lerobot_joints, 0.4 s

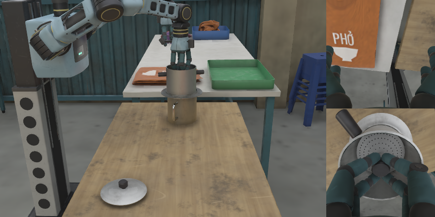R joints 124 15 -127 74 -51 76 156, 540 -92 213, 0 0 -100, 37 93 0, 1, tips 19 -8 130, 19 9 129, -19 9 130, -19 -8 130. L joints 120 51 -104 98 -72 97 -38, 475 237 269, 2 2 -100, 11 -99 -2, 112, tips 19 79 123, 19 -79 124, -19 -78 124, -19 78 124. Torso joints 622. Base. Camera 558 -1418 557, -7 93 -36, 100 6 -3
{"right_j1.pos": 123.6, "right_j2.pos": 15.0, "right_j3.pos": -126.9, "right_j4.pos": 74.4, "right_j5.pos": -50.7, "right_j6.pos": 76.4, "right_j7.pos": 155.7, "right_grip.pos": 1, "right_thumb_x.pos": 19.3, "right_thumb_y.pos": -7.7, "right_thumb_z.pos": 130.1, "right_index_x.pos": 18.6, "right_index_y.pos": 9.2, "right_index_z.pos": 129.5, "right_middle_x.pos": -18.6, "right_middle_y.pos": 9.2, "right_middle_z.pos": 130.0, "right_ring_x.pos": -18.6, "right_ring_y.pos": -8.1, "right_ring_z.pos": 129.7, "left_j1.pos": 120.2, "left_j2.pos": 50.7, "left_j3.pos": -103.7, "left_j4.pos": 98.2, "left_j5.pos": -71.7, "left_j6.pos": 97.4, "left_j7.pos": -37.7, "left_grip.pos": 100, "left_thumb_x.pos": 19.0, "left_thumb_y.pos": 78.7, "left_thumb_z.pos": 123.5, "left_index_x.pos": 18.6, "left_index_y.pos": -78.5, "left_index_z.pos": 123.7, "left_middle_x.pos": -18.6, "left_middle_y.pos": -77.9, "left_middle_z.pos": 124.2, "left_ring_x.pos": -18.6, "left_ring_y.pos": 78.3, "left_ring_z.pos": 123.7, "t1.pos": 622.4, "forward.pos": 0.0, "left.pos": 0.0, "turn_left.pos": 0.0}

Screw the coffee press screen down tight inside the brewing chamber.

{"right_j1.pos": 123.7, "right_j2.pos": 14.9, "right_j3.pos": -126.8, "right_j4.pos": 74.1, "right_j5.pos": -50.5, "right_j6.pos": 76.8, "right_j7.pos": 155.6, "right_grip.pos": 14, "right_thumb_x.pos": 18.2, "right_thumb_y.pos": -18.0, "right_thumb_z.pos": 131.1, "right_index_x.pos": 18.6, "right_index_y.pos": 17.8, "right_index_z.pos": 130.6, "right_middle_x.pos": -18.6, "right_middle_y.pos": 17.7, "right_middle_z.pos": 131.0, "right_ring_x.pos": -18.6, "right_ring_y.pos": -17.3, "right_ring_z.pos": 130.8, "left_j1.pos": 120.2, "left_j2.pos": 50.8, "left_j3.pos": -103.6, "left_j4.pos": 98.2, "left_j5.pos": -71.7, "left_j6.pos": 97.4, "left_j7.pos": -37.6, "left_grip.pos": 100, "left_thumb_x.pos": 19.0, "left_thumb_y.pos": 79.0, "left_thumb_z.pos": 123.5, "left_index_x.pos": 18.6, "left_index_y.pos": -79.2, "left_index_z.pos": 123.2, "left_middle_x.pos": -18.6, "left_middle_y.pos": -78.2, "left_middle_z.pos": 124.0, "left_ring_x.pos": -18.6, "left_ring_y.pos": 78.4, "left_ring_z.pos": 123.3, "t1.pos": 622.3, "forward.pos": 0.0, "left.pos": 0.0, "turn_left.pos": 0.0}
